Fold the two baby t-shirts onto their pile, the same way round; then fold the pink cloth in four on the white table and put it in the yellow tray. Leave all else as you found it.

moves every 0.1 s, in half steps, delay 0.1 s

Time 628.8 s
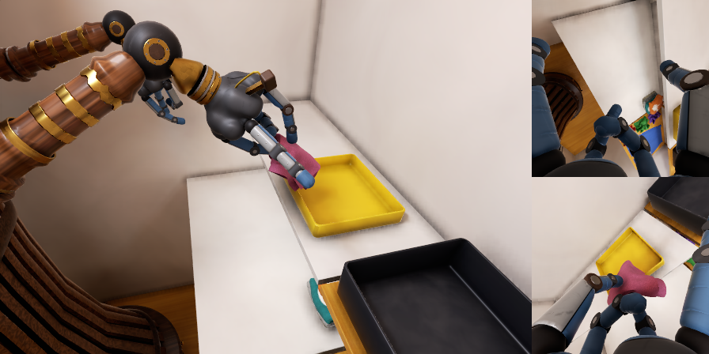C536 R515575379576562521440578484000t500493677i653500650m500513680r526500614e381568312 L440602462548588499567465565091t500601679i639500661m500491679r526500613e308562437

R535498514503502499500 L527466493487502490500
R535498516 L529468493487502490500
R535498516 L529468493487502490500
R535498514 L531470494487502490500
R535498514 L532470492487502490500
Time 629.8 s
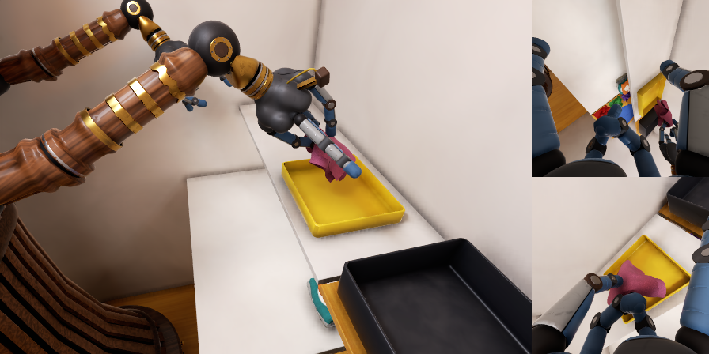C536 R535575388576562521439578486000t500493677i653500650m500513680r526500614e398569322 L458586459562575475565470570091t500601679i639500661m500491679r526500613e322566436

R533504515503500499500 L535476491484502491500
R534504513503500499500 L535476490483502490500
R532508512 L535478490483504490500
R532508512 L537480490483504490500
R531510509 L538482489484504493500
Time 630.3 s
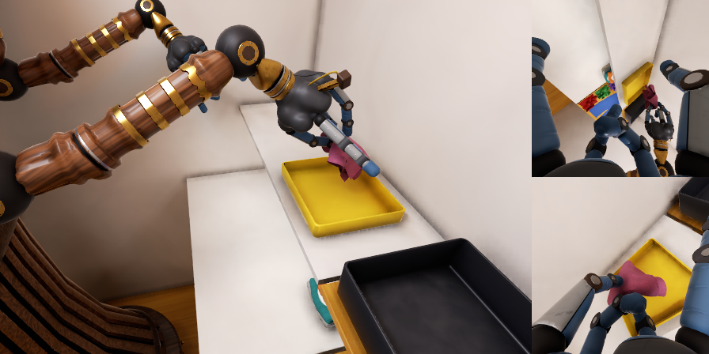C536 R546578393576562521439578487000t500493677i653500650m500513680r526500614e407567328 L469580456567563461565477573091t500601679i639500661m500491679r526500613e335568436

R531514509 L538482489484504493500
R530520511 L540482489484504493500
R528522510 L538486489485502495500
R523522508 L534488489486502496500
R518518504 L526490490489502495500
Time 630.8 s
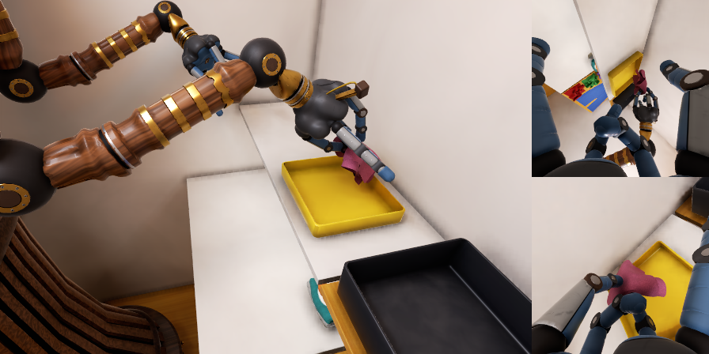C536 R554583396576562521439578487000t500493677i653500650m500513680r526500614e412566331 L480576453568554451566484573091t500601679i639500661m500491679r526500613e345569436

R512512503 L519492493493502497500
R506508501 L513494495495502498500
R502504501
L499498497
hold
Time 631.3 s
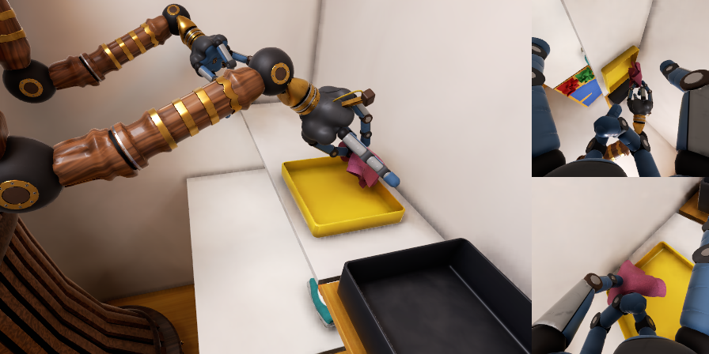C536 R557586397576562521439578487000t500493677i653500650m500513680r526500614e414566332 L484574452568549446567487573091t500601679i639500661m500491679r526500613e351569436

hold
hold
hold
hold
hold
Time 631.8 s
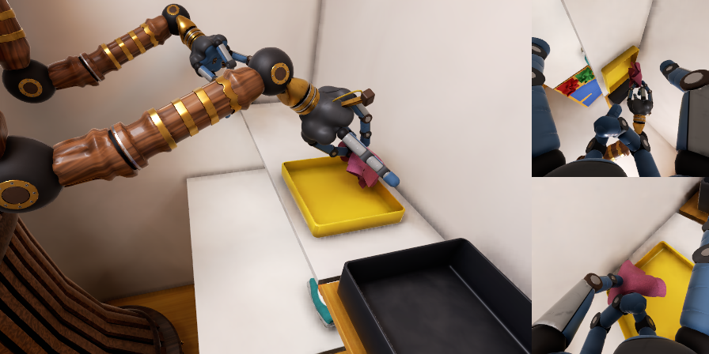C536 R557586397576562521439578487000t500493677i653500650m500513680r526500614e414566332 L484574452569549447567486573091t500601679i639500661m500491679r526500613e350569436

R502498496
R504500495
R509502495
R511504494
R514510493
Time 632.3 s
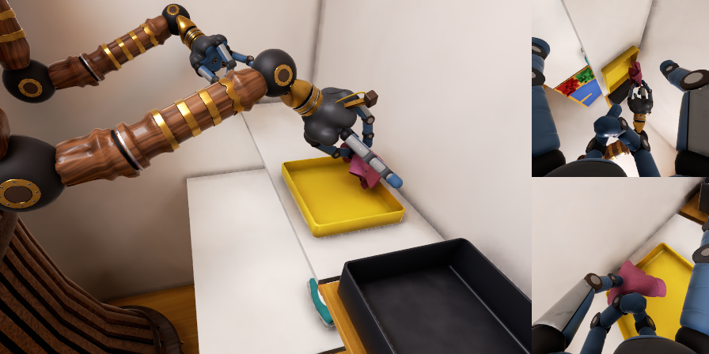C536 R559587396576562521439578487000t500493677i653500650m500513680r526500614e416565333 L484574452569549447567486573091t500601679i639500661m500491679r526500613e350569436

R512516492
R505518494
R496520494
R489520495
R484518497
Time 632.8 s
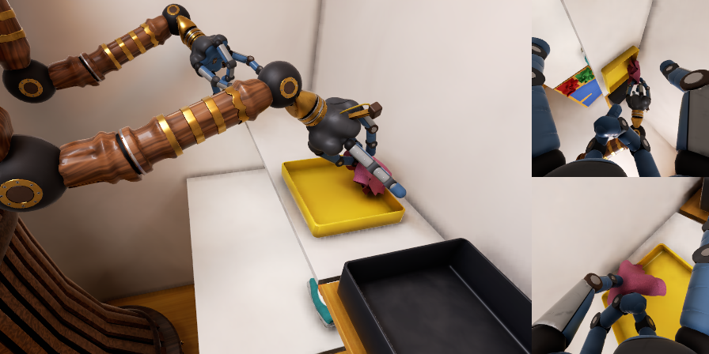C536 R560593395576562521439578487000t500493677i653500650m500513680r526500614e415565332 L484574452569549447567486573091t500601679i639500661m500491679r526500613e350569436

R479514497499500502500
R477512496
R477514496501500503500
R479516497500500504500
R479514497
